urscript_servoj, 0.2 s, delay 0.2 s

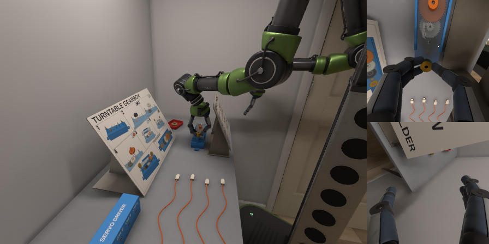R joints -15 -31 119 0 -83 0, 357 -146 172, 68 19 -71, 68 18 71, 126, tips 0 -75 146, 12 74 147, -12 74 147. L joints -4 1 80 24 -114 38, 396 160 82, 0 -1 -100, -86 -51 1, 14, tips 0 15 145, 12 -16 146, -12 -16 146. Torso joints 827. Base. Camera -22 749 443, 61 -69 -39, -75 -66 1
servoj([-0.2616, -0.5466, 2.0849, 0.0037, -1.4517, -0.0016]) # right
rq_move(0) # right
set_thumb([0.000, -0.075, 0.146]) # right
set_index([0.012, 0.074, 0.147]) # right
set_middle([-0.012, 0.074, 0.147]) # right
servoj([-0.0628, 0.0202, 1.3972, 0.4135, -1.9927, 0.6548]) # left
rq_move(228) # left
set_thumb([0.000, 0.015, 0.145]) # left
set_index([0.012, -0.016, 0.146]) # left
set_middle([-0.012, -0.016, 0.146]) # left
set_torso([0.827])
set_base([0.000, 0.000, 0.0000])

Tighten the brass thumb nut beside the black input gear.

servoj([-0.0089, -0.0375, 1.4617, 0.5785, -1.8179, 1.0015]) # left
rq_move(219) # left
set_thumb([0.000, 0.018, 0.145]) # left
set_index([0.012, -0.019, 0.146]) # left
set_middle([-0.012, -0.019, 0.146]) # left
set_base([0.000, 0.000, -0.0001])
